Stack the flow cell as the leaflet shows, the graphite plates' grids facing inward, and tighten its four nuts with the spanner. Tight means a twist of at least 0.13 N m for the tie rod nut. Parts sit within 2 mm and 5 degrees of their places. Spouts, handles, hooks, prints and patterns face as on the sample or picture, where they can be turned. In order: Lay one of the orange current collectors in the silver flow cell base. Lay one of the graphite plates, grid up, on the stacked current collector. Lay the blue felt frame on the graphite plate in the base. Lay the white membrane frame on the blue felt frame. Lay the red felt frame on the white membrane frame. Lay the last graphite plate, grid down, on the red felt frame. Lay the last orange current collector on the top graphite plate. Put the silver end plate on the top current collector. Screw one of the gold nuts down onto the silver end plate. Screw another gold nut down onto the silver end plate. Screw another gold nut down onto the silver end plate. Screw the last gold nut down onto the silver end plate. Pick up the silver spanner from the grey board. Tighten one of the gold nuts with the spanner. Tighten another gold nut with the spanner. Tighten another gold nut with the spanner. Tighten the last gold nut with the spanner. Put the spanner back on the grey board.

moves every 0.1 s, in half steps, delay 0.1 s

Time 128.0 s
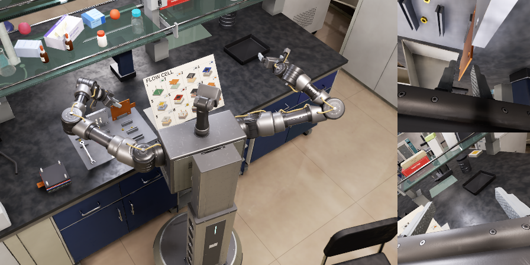C549 R606827667485529595598518510110e665824568 L404900642551579534445500583029e370840555

hold
L500498500500500500471
hold
hold
hold
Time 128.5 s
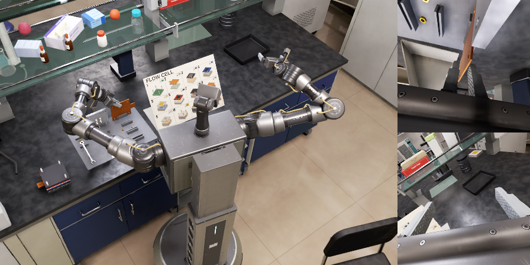C549 R606827667485529595598518510110e665824568 L404900643551579534445500583010e370841556

hold
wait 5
L500480500
L500458500
L500424500
L502402500e508442498
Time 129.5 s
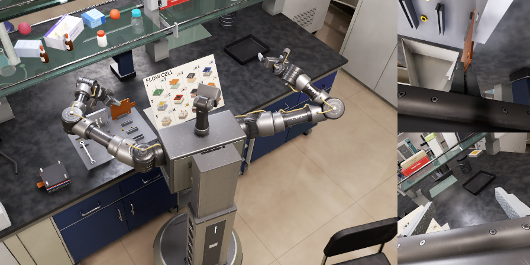C549 R606828667485529595598518510110e665824568 L404898643551579534445500583002e370839556

L502384500e512432500
L499380494504500499500e511432494
L486392470513502502500e489452457
L470416441523504503500e464480411
L452446412532506506500e443514369
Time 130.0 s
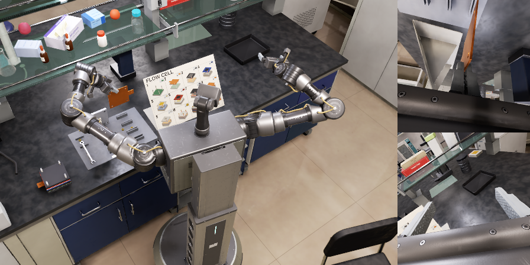C549 R606828667485529595598518510110e665824568 L404872641551578536445497583002e371825553

L445474399536506507500e443536348
L444496395538506509500
L446510395539506511500
L448518396539506512500
L446524397538504515500
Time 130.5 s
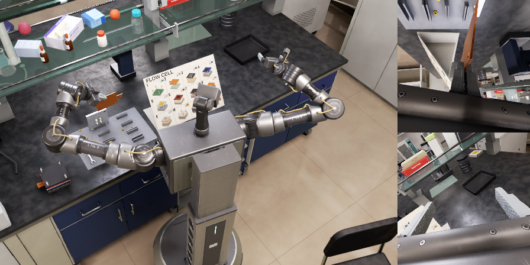C549 R606827667485529595598518510110e665824569 L391867618547568556450469581002e360833518

L446530397538502515500
L447532399536502515500
L447534399536502515500
L447532399536500517500
L448534396537500519500e563538367
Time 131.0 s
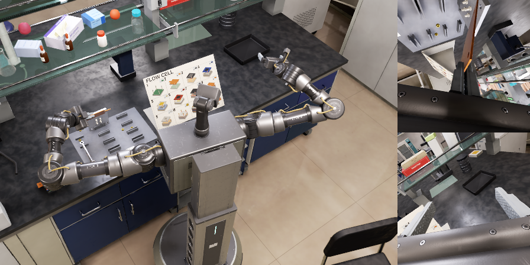C549 R606827667485529595598518510110e665824569 L378874594541554574458439567002e363846480

L446532397535498520500
L447532399535498520500
L444534397533496520500
L446534397533494522500
L446532397533494522500e569528429
